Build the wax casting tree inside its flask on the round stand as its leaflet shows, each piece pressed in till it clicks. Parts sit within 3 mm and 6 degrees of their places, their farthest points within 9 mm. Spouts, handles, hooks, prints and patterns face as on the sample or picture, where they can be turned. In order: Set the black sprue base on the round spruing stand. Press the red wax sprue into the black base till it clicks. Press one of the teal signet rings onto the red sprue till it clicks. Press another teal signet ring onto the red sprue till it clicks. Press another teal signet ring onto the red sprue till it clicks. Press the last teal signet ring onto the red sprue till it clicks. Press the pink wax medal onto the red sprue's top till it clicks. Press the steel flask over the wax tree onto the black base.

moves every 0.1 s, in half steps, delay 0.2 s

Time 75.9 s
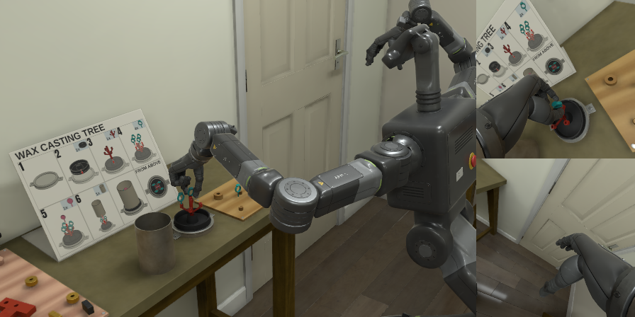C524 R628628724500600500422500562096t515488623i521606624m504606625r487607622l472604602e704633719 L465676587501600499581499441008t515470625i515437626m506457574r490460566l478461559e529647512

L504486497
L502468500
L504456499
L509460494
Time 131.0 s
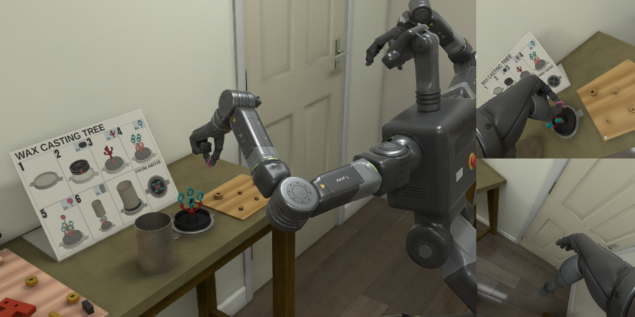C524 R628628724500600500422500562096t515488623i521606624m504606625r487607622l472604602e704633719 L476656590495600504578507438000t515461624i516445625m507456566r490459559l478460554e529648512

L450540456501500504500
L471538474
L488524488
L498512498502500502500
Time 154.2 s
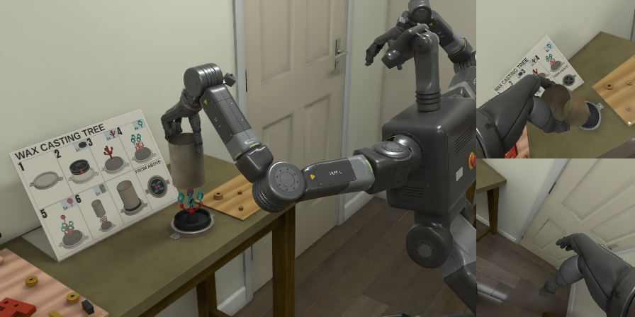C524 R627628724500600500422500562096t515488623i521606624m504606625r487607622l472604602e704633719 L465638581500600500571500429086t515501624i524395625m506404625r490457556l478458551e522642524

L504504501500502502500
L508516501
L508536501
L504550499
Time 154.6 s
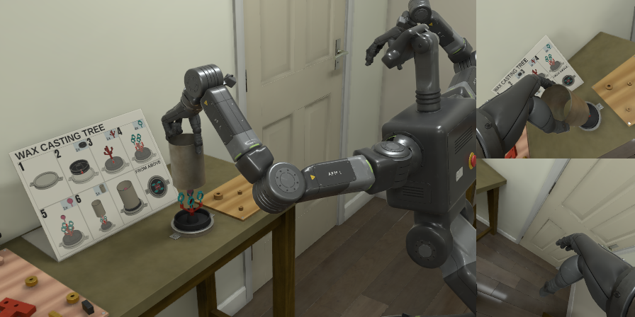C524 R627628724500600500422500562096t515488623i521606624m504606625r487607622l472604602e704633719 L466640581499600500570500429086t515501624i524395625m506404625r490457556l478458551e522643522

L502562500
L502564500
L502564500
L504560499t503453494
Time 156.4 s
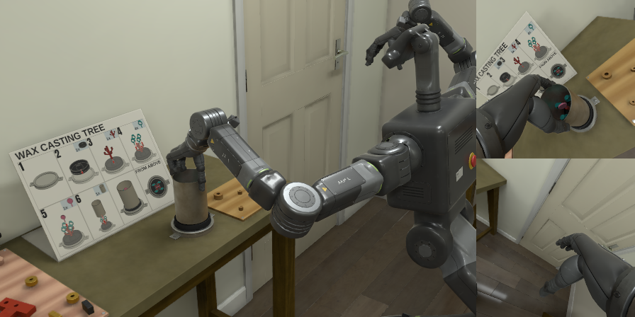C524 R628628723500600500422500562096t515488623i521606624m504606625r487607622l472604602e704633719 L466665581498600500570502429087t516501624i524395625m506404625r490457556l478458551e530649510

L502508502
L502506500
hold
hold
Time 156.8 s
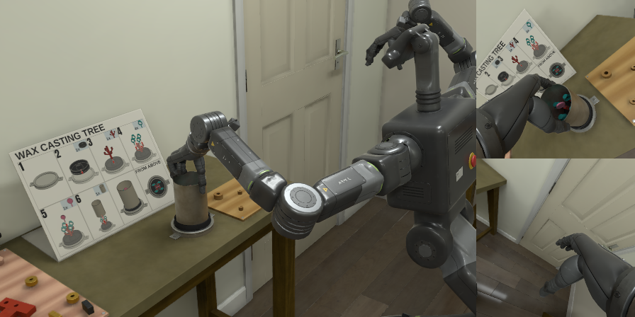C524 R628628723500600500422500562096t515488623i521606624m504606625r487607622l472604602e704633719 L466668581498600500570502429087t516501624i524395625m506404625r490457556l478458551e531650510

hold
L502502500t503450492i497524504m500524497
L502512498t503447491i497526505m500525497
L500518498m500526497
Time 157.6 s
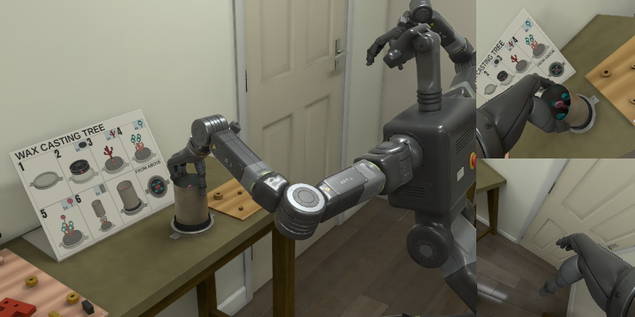C524 R628628724500600500422500562096t515488623i521606624m504606625r487607622l472604602e704633719 L466669581496600501570503429086t516501624i523396625m505404626r490457556l478458551e532650509

hold
hold
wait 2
L497542496
L495546497
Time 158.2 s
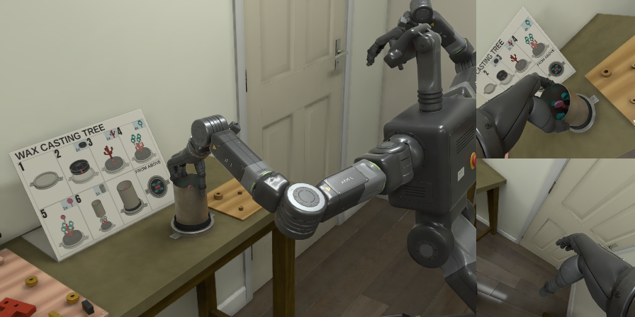C524 R629628724500600500422500562096t515488623i521606624m504606625r487607622l472604602e704633719 L466669581497600501570502429084t516500624i523398625m505403625r490457556l478458551e531650509

hold
hold
hold
L498534498
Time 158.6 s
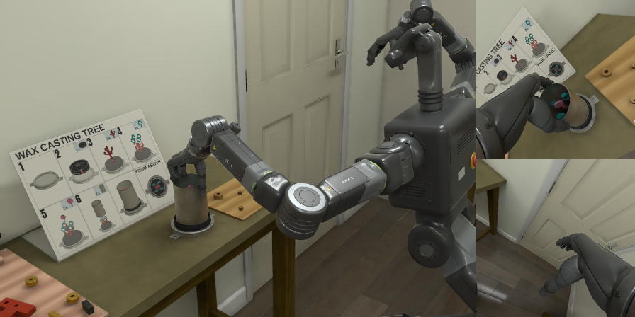C524 R629628724500600500422500562096t515488623i521606624m504606625r487607622l472604602e704632719 L466669581497600501570503429084t516500624i524398625m506404625r490457556l478458551e532650509

L500522498500500498500
L500508500
L502496500500500500500
L502490502
L502488502
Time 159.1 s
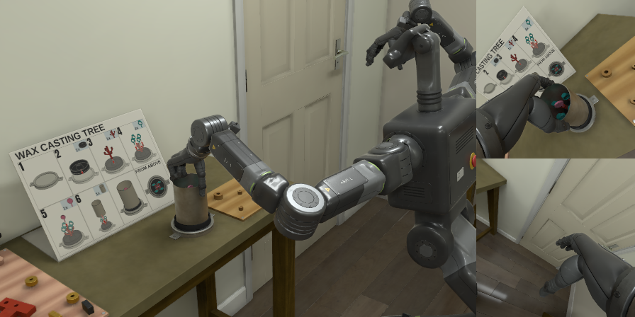C524 R628628724500600500422500562096t515488623i521606624m504606625r487607622l472604602e704633719 L466669581498600501571502429084t516500624i524398625m506403626r490457556l478458551e531650509

L502488502
hold
L502492500
hold
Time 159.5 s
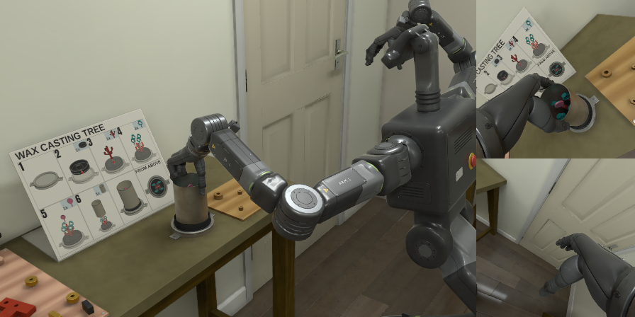C524 R628628723500600500422500562096t515488623i521606624m504606625r487607622l472604602e704633719 L466668581497600501571502429084t516500624i524398625m506403626r490457556l478458551e531650509

hold
L502498500
L502500502
L502504502
L502506502t502459496i499518504m500520498
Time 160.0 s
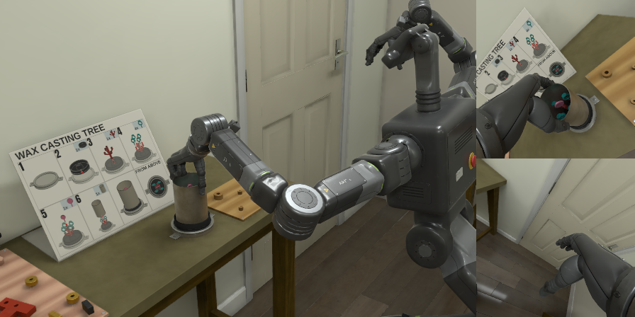C524 R628628723500600500422500562096t515488623i521606624m504606625r487607622l472604602e704633719 L466668581497600501571503429084t516500624i524398625m506403626r490457556l478458551e532650509

Lt500486501i500506502m500507500
Lt500501500i500501500m500499500
L502502500t500501500i500502501m500499500
Lt501500500i500502500m500498500
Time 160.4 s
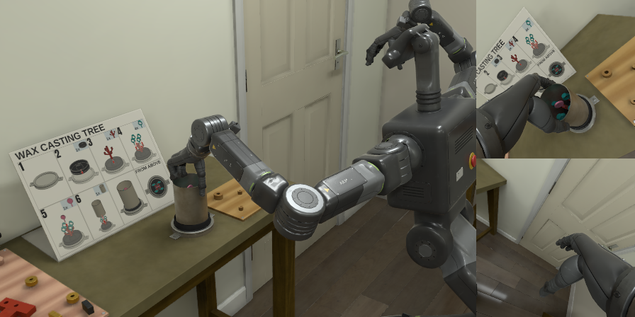C524 R628628724500600500422500562096t515488623i521606624m504606625r487607622l472604602e704633719 L466669581497600501571503429089t515502624i524394624m506403626r490457556l478458551e532650509

Lt501500500i500501500m500497500
Lt501505500i499500500m500494500r500501501l500501501
Lt500510498m500493500r500500503
Lt500510498r500502506l500501504
Lt500504499m501498500r500501503l501503505
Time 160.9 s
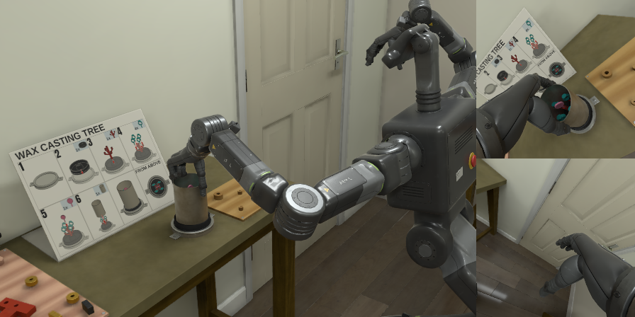C524 R628628724500600500422500562096t515488623i521606624m504606625r487607622l472604602e704633719 L466669581497600501571503429096t516508624i524394624m506397626r490457556l478458551e532650509

Lr500502505l501502505
Lt500498501r500501505l501501504
Li501502501
Ll500500502
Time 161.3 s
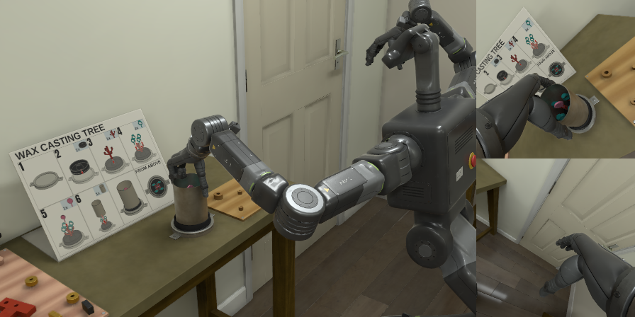C524 R628628724500600500422500562096t515488623i521606624m504606625r487607622l472604602e704633719 L466669581497600501571503429096t516514622i523393624m507394626r490459563l479461557e532650509

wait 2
Li500503501
hold
L502496500i500503501
L502488500i500503501
L502474500
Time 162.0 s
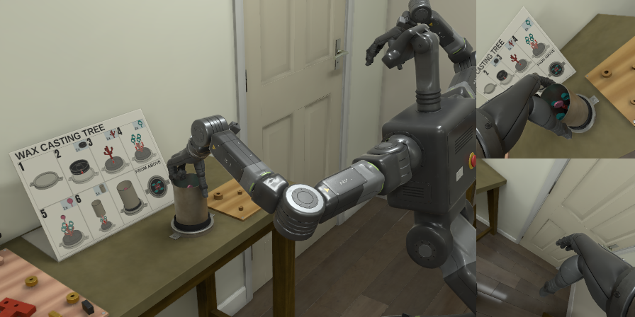C524 R628628724500600500422500562096t515488623i521606624m504606625r487607622l472604602e704633719 L466669581497600501571503429096t515513623i524394624m507394626r490460566l478461559e532650509

L502450500
L502428500e483486519
L506412499i500499500
L515410495i500498499
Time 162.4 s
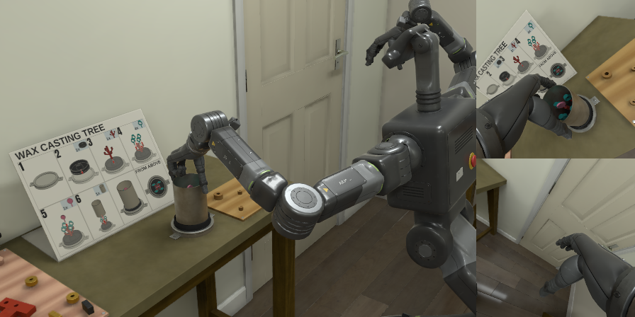C524 R628628723500600500422500562096t515488623i521606624m504606625r487607622l472604602e704633719 L466663581497600501571503429096t515513623i524396625m507394626r490460566l478461559e530649511

L535422492
L552438485
L550458484i500499500
L536476488
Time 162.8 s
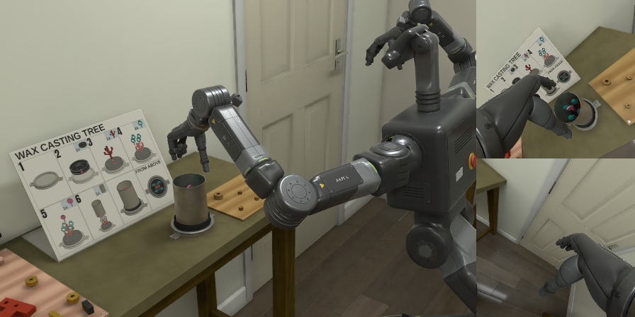C524 R628628724500600500422500562096t515488623i521606624m504606625r487607622l472604602e704633719 L470647580497600501571503429096t515513623i524395624m507394626r490460566l478461559e528646514

L519488495
L508496499
hold
hold
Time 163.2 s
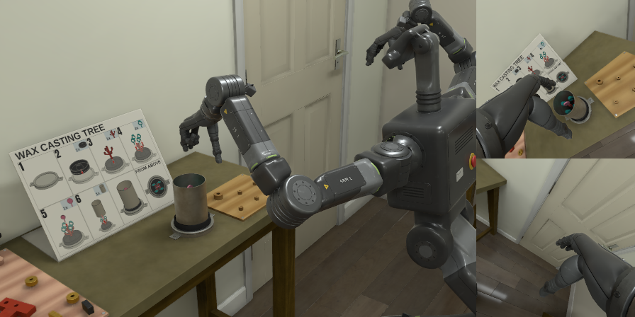C524 R628628723500600500422500562096t515488623i521606624m504606625r487607622l472604602e704633719 L477643577497600501571503429096t515513623i524394624m507394626r490460566l478461559e529645512

hold
hold
hold
hold
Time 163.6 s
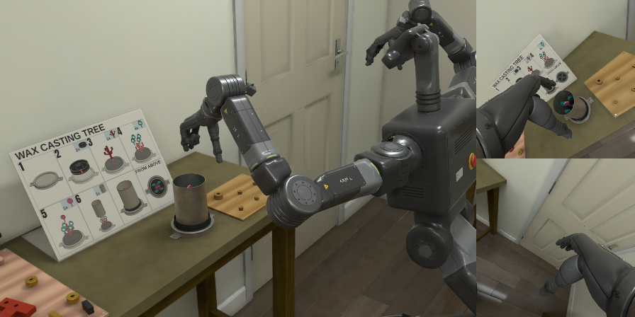C524 R628628724500600500422500562096t515488623i521606624m504606625r487607622l472604602e704633719 L477643577497600501571503429096t515513623i524394624m507394626r490460566l478461559e529645512

hold
hold
hold
hold
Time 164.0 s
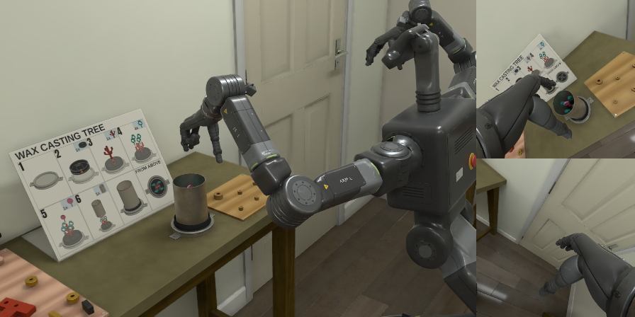C524 R628628724500600500422500562096t515488623i521606624m504606625r487607622l472604602e704633719 L477643577497600501571503429096t515513623i524394624m507394626r490460566l478461559e529645512

done
